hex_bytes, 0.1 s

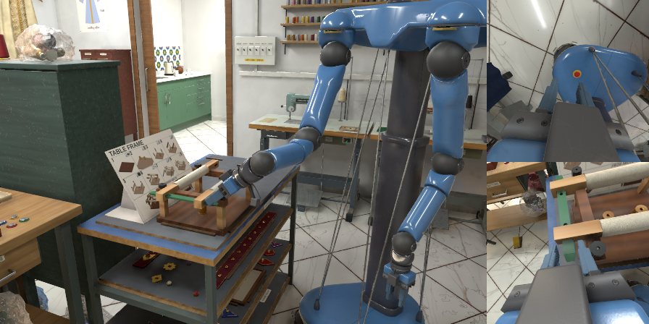R -100 491 1141, -70 64 30, 39 0 92, 39. L 541 869 1119, 0 100 0, -60 0 80, 38. Base. Camera 1436, 0 30 95, 100 0 0

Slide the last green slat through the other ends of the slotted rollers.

81A8207807E57E180995E800800800800800800996800800800
